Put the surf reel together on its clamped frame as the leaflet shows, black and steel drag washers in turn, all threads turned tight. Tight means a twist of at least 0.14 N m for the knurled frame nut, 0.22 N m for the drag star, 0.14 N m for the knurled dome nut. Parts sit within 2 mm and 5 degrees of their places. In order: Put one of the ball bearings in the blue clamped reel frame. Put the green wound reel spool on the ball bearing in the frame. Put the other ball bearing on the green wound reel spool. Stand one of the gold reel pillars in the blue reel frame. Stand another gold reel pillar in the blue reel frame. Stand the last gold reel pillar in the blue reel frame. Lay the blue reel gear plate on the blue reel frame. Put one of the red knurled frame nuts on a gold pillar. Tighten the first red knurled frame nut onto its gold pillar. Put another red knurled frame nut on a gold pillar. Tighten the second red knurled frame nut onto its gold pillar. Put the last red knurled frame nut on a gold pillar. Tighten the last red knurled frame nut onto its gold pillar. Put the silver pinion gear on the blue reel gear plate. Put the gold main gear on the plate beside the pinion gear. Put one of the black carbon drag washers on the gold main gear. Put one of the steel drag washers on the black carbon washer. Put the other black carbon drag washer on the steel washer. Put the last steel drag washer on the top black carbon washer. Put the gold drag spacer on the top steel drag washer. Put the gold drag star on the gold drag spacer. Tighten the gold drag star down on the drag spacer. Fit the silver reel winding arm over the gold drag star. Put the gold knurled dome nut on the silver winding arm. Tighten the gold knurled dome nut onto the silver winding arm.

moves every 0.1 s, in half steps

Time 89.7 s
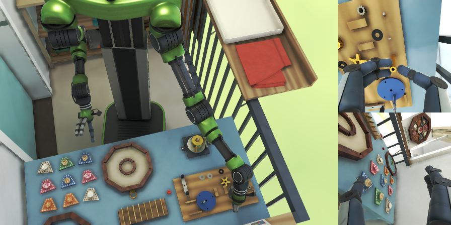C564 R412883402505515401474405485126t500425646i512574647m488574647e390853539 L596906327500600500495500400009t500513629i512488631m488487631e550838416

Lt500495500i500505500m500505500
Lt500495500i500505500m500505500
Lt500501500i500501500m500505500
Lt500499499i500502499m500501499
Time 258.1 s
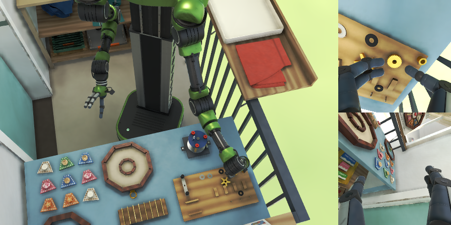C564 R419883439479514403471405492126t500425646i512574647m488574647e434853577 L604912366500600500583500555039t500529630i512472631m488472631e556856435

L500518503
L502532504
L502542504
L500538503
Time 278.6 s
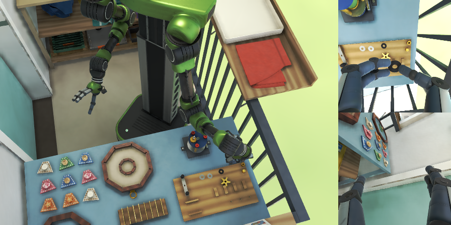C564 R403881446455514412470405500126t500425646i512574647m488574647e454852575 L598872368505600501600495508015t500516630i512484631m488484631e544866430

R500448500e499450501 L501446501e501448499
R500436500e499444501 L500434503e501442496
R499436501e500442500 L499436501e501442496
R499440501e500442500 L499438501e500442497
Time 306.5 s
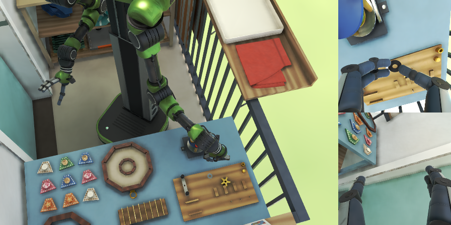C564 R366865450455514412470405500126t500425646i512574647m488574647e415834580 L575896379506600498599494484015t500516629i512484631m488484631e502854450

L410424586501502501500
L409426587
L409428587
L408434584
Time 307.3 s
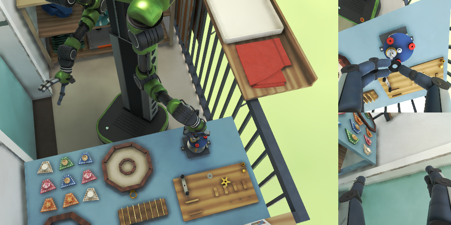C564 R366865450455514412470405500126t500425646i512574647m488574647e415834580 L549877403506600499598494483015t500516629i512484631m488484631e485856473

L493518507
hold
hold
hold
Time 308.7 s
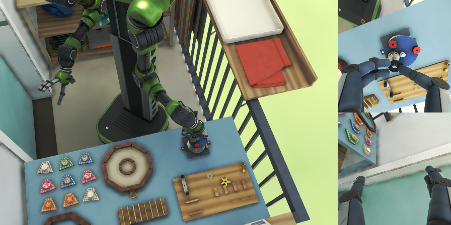C564 R366865450455514412470405500126t500425646i512574647m488574647e415834580 L549883403506600500598494482015t500516629i512484631m488484631e484855475

L499518501503500500500
L500518500
L500518500
L500516500
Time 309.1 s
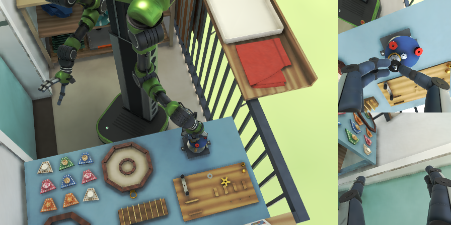C564 R366865450455514412470405500126t500425646i512574647m488574647e415834580 L548885403506600502598495482015t500516629i512484631m488484631e484855476

L500516500
L500518500
L500518500
L500518500
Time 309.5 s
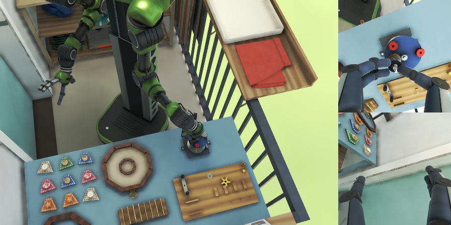C564 R366865450455514412470405500126t500425646i512574647m488574647e415834580 L548888403506600502598495482015t500516629i512484631m488484631e484855476

L500518500
L500518500
L499518501
L499518501
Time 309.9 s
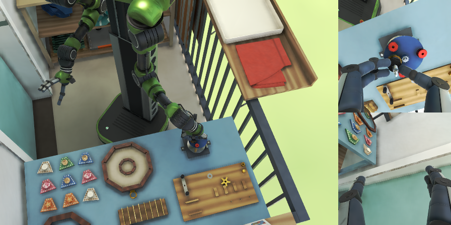C564 R366865450455514412470405500126t500425646i512574647m488574647e415834580 L548890403506600502598495482015t500516629i512484631m488484631e483855477

L499518501
L500514500
L500510500
hold
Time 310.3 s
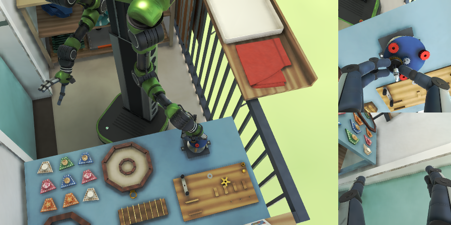C564 R366865450455514412470405500126t500425646i512574647m488574647e415834580 L548892403506600502598495482015t500516629i512484631m488484631e483855477

hold
hold
Lt500497499
Lt500499500i500501500m500501500
Lt500501500i500499500m500499500
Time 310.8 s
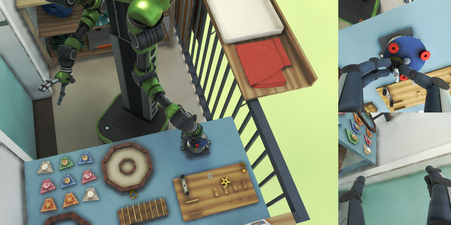C564 R366865450455514412470405500126t500425646i512574647m488574647e415834580 L548893403506600502598495482015t500516630i512485631m488484631e483855477

Lt500502500i500497500m500497500
Lt500503500
Lm500498500
hold
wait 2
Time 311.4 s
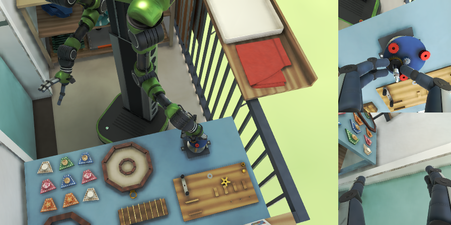C564 R366865450455514412470405500126t500425646i512574647m488574647e415834580 L548893403506600502598495482021t500519630i512482631m488481631e483855477

hold
L500472500t500503500i500497500m500497500
L503442497
L509414481
L520410464500498500500
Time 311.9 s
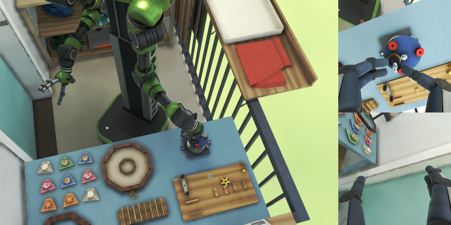C564 R366865450455514412470405500126t500425646i512574647m488574647e415834580 L549886403506600501598495482026t500522630i512479631m488479631e484855475

L536444432
L550488405
L561530387499498501500
L565550380
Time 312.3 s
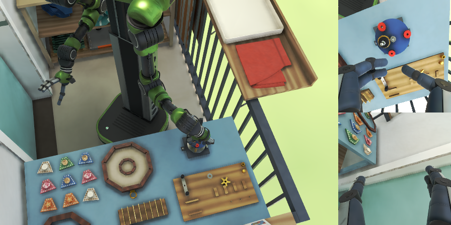C564 R366865450455514412470405500126t500425646i512574647m488574647e415834580 L556880390506600502598495483027t500522630i512479631m488478631e493856461

L565560377497498500500
L563564379
L559578386496498499500
L553592399
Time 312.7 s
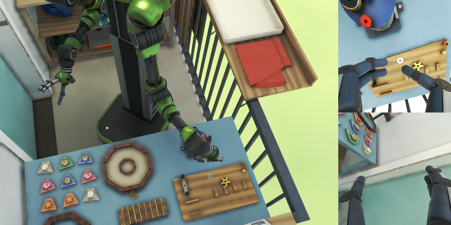C564 R366865450455514412470405500126t500425646i512574647m488574647e416834580 L566890371505600501599495485027t500522630i512479631m488478631e502852446

L538610429
L524620457
L509608481
L501586493
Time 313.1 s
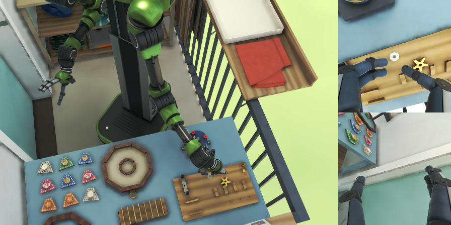C564 R366865450455514412470405500126t500425646i512574647m488574647e415834580 L571907362505600501599495485027t500522630i512479631m488478631e507850438

L499556499
L499534501497500500500
L499518501
hold
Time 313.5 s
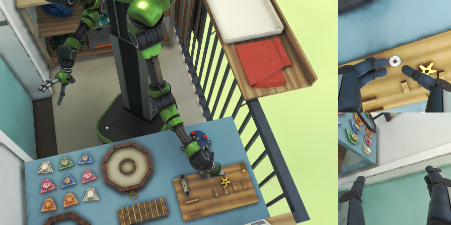C564 R366865450455514412470405500126t500425646i512574647m488574647e415834580 L571914361505600500599495485027t500522630i512479631m488478631e507849438

hold
hold
hold
L500504500
L501508501
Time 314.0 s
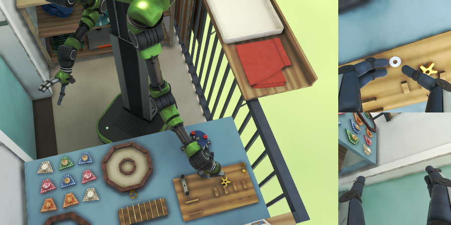C564 R366865450455514412470405500126t500425646i512574647m488574647e415834580 L571915361505600499599495485027t500522630i512479631m488478631e507849438

L501512501
L501516501
L501518501
L501518501
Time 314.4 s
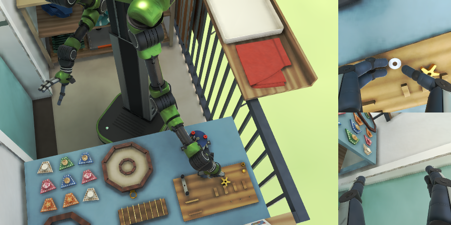C564 R366865450455514412470405500126t500425646i512574647m488574647e415834580 L571917361505600499599495485027t500522630i512479631m488478631e507849437

L501516501
L500516503
L500516503
L500516500
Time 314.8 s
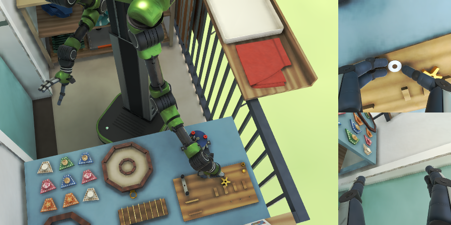C564 R366865450455514412470405500126t500425646i512574647m488574647e415834580 L571919362505600499599495485027t500522630i512479631m488478631e507849437

L500514500
L500502500
hold
hold
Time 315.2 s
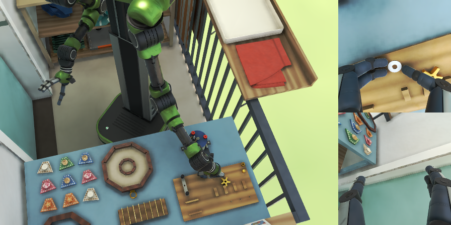C564 R366865450455514412470405500126t500425646i512574647m488574647e415834580 L571919361505600499599495485027t500522630i512479630m488478630e507849437

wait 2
Li500499500
Lt500495500i500504500m500504500
Li500505500m500505500
Lt500495500
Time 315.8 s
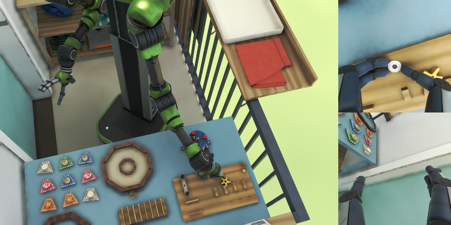C564 R366865450455514412470405500126t500425646i512574647m488574647e415834580 L571919361505600499599495485021t500519630i512481630m488481630e507849437

Lt500495500i500505500m500505500
Lt500495500i500505500m500505500
Lt500495500i500501500m500505500
Lt500499499m500501499
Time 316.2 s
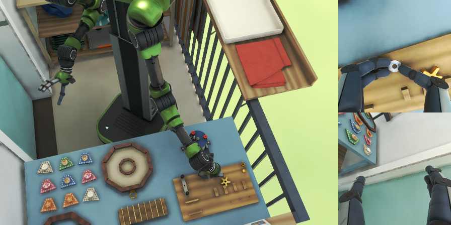C564 R366865450455514412470405500126t500425646i512574647m488574647e415834580 L571919361505600499599495485015t500516631i512484631m488484632e507849437

Lt500497497i500503498m500502498
Lt500496497m500503498
hold
Lt500496498m500502499
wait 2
L499484501m500503499
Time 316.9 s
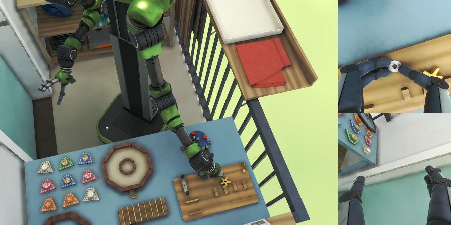C564 R366865450455514412470405500126t500425646i512574647m488574647e415834580 L571919361505600499599495485015t500516630i512484631m488484631e507849437

L497462503
L493434513
L487414526
L474406549500502500500
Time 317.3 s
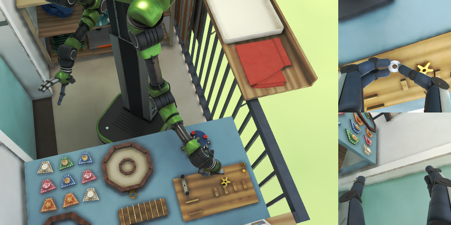C564 R366865450455514412470405500126t500425646i512574647m488574647e415834580 L570909364505600499599495485015t500516630i512484631m488484631e506850440

L463406569
L454410585
L449414594
L446418600
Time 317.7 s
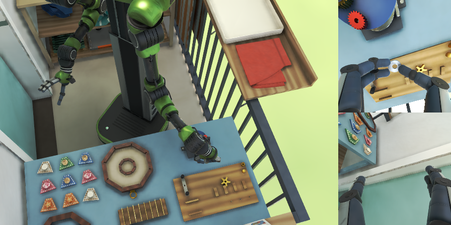C564 R366865450455514412470405500126t500425646i512574647m488574647e415834580 L563894376506600499599494484015t500516630i512484631m488484631e499854451

L445422601501502501500
L443424603
L443428603
L445434601
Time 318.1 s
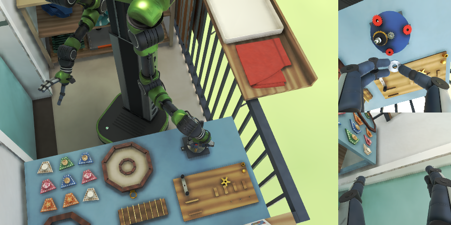C564 R366865450455514412470405500126t500425646i512574647m488574647e415834580 L554882392506600499598494483015t500516630i512484631m488484631e492856463

L449444594
L463474569
L478504542
L491520519
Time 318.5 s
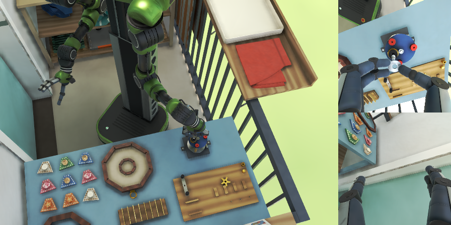C564 R366865450455514412470405500126t500425646i512574647m488574647e415834580 L549878403505600499598495483015t500516630i512484631m488484631e485856473

L497518506500502500500
hold
L499506501
L499504501500500500500
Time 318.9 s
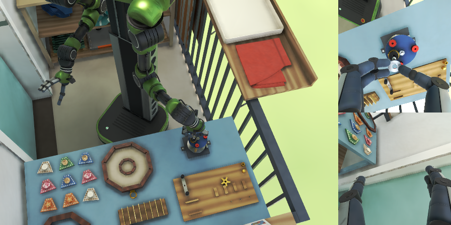C564 R366865450455514412470405500126t500425646i512574647m488574647e415834580 L549880403505600499598495482015t500516630i512484631m488484631e484856475

hold
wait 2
L500506500
L500510500
L500516500
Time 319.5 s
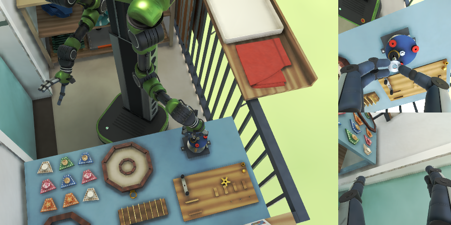C564 R366865450455514412470405500126t500425646i512574647m488574647e415834580 L548880403505600499598495483015t500516630i512484631m488484631e484855475

L500518500
L500518500
L500518503
L500516503
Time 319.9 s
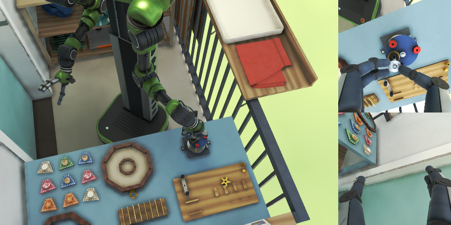C564 R366865450455514412470405500126t500425646i512574647m488574647e415834580 L549883403505600499598495483015t500516630i512484631m488484631e484855476

L501518501501500499500
L500518500
L500518500
L500518500501500501500
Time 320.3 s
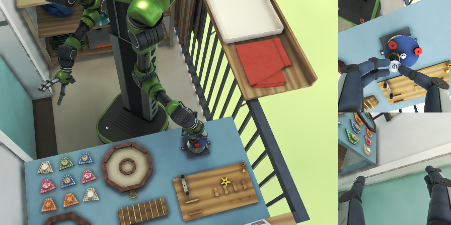C564 R366865450455514412470405500126t500425646i512574647m488574647e415834580 L549885403506600500598494483015t500516630i512484631m488484631e483855476

L500518500
L500518500
L500518500
L499518501
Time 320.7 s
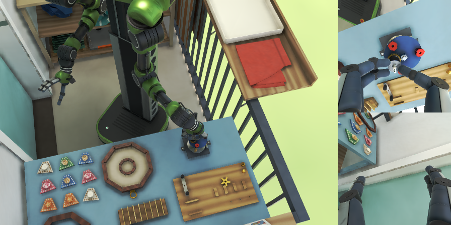C564 R366865450455514412470405500126t500425646i512574647m488574647e415834580 L549888403505600500598495483015t500516630i512484631m488484631e483855476

L499516501
L499516501
L500516500
L500518500
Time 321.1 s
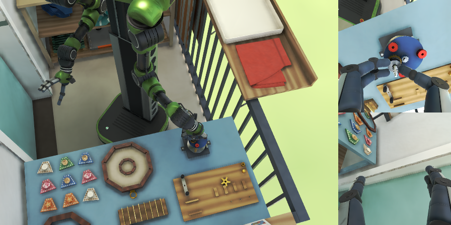C564 R366865450455514412470405500126t500425646i512574647m488574647e415834580 L549890404505600500598495483015t500516630i512484631m488484631e483855477

L500518500
hold
hold
hold
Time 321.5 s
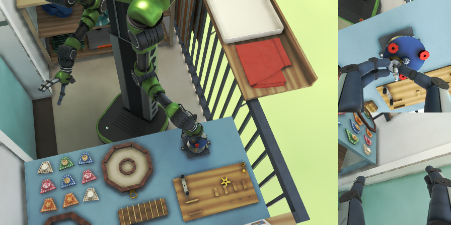C564 R366865450455514412470405500126t500425646i512574647m488574647e415834580 L549892403505600500598495483015t500516630i512484631m488484631e483855477

hold
Lt500497499i500502499
Lt500499500i500501500m500501500
Lt500501500i500499500m500499500
Lt500503500i500497500m500497500
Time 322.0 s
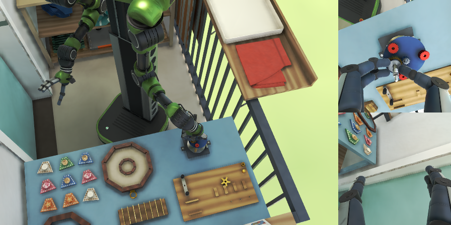C564 R366865450455514412470405500126t500425646i512574647m488574647e415834580 L549892403505600500598495483015t500516630i512484631m488484631e483855477

hold
Lt500503500i500498500
hold
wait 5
L500476500
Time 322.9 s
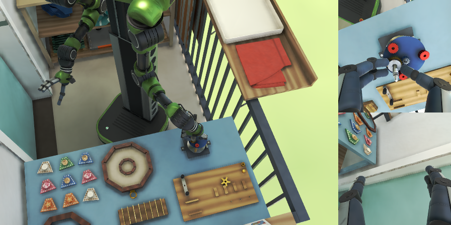C564 R366865450455514412470405500126t500425646i512574647m488574647e415834580 L549892403505600500598495483021t500520630i512481631m488481631e483855477

L503448500
L518422492500502500500
L539416484500504500500
L571440473501506501500
